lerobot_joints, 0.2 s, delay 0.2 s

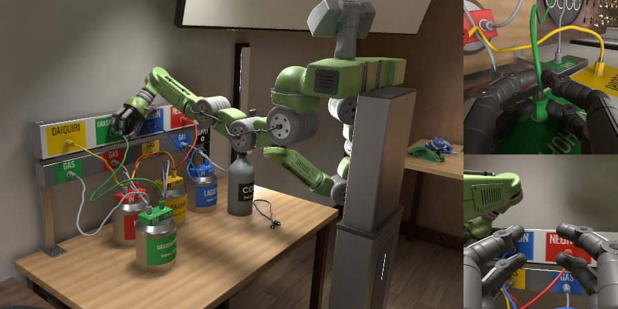R joints -43 -25 33 120 -59 -41 149, 492 5 444, 93 13 35, 12 -99 5, 33, tips 18 -25 147, 18 25 147, -18 25 146, -18 -25 147. L joints -6 68 25 17 82 135 28, 703 305 389, 4 71 -71, 3 71 71, 1, tips 18 7 147, 18 -11 147, -18 -14 145, -18 13 145. Torso joints 705. Base. Camera -501 1256 767, 57 -77 -28, -80 -60 4
{"right_j1.pos": -42.9, "right_j2.pos": -25.2, "right_j3.pos": 32.9, "right_j4.pos": 120.3, "right_j5.pos": -58.7, "right_j6.pos": -41.0, "right_j7.pos": 149.1, "right_grip.pos": 26, "right_thumb_x.pos": 18.3, "right_thumb_y.pos": -24.7, "right_thumb_z.pos": 146.8, "right_index_x.pos": 18.4, "right_index_y.pos": 24.7, "right_index_z.pos": 146.7, "right_middle_x.pos": -18.4, "right_middle_y.pos": 24.7, "right_middle_z.pos": 146.4, "right_ring_x.pos": -18.4, "right_ring_y.pos": -24.7, "right_ring_z.pos": 146.8, "left_j1.pos": -6.5, "left_j2.pos": 68.3, "left_j3.pos": 24.7, "left_j4.pos": 17.0, "left_j5.pos": 82.3, "left_j6.pos": 134.9, "left_j7.pos": 28.1, "left_grip.pos": 1, "left_thumb_x.pos": 18.3, "left_thumb_y.pos": 6.7, "left_thumb_z.pos": 146.8, "left_index_x.pos": 18.4, "left_index_y.pos": -10.6, "left_index_z.pos": 147.0, "left_middle_x.pos": -18.4, "left_middle_y.pos": -13.5, "left_middle_z.pos": 144.9, "left_ring_x.pos": -18.4, "left_ring_y.pos": 12.8, "left_ring_z.pos": 144.6, "t1.pos": 705.3, "forward.pos": 0.0, "left.pos": 0.0, "turn_left.pos": 0.0}

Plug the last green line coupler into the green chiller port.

{"right_j1.pos": -42.6, "right_j2.pos": -25.0, "right_j3.pos": 32.9, "right_j4.pos": 120.0, "right_j5.pos": -58.5, "right_j6.pos": -40.8, "right_j7.pos": 149.0, "right_grip.pos": 26, "right_thumb_x.pos": 18.3, "right_thumb_y.pos": -24.7, "right_thumb_z.pos": 146.8, "right_index_x.pos": 18.4, "right_index_y.pos": 24.8, "right_index_z.pos": 146.7, "right_middle_x.pos": -18.4, "right_middle_y.pos": 24.6, "right_middle_z.pos": 146.3, "right_ring_x.pos": -18.4, "right_ring_y.pos": -24.8, "right_ring_z.pos": 146.7, "left_j1.pos": -6.6, "left_j2.pos": 67.9, "left_j3.pos": 25.3, "left_j4.pos": 17.3, "left_j5.pos": 82.3, "left_j6.pos": 134.8, "left_j7.pos": 27.5, "left_grip.pos": 0, "left_thumb_x.pos": 18.3, "left_thumb_y.pos": -21.8, "left_thumb_z.pos": 129.4, "left_index_x.pos": 18.4, "left_index_y.pos": 29.9, "left_index_z.pos": 120.5, "left_middle_x.pos": -18.4, "left_middle_y.pos": 19.5, "left_middle_z.pos": 125.9, "left_ring_x.pos": -18.4, "left_ring_y.pos": -20.1, "left_ring_z.pos": 125.7, "t1.pos": 705.4, "forward.pos": 0.1, "left.pos": 0.0, "turn_left.pos": -0.1}
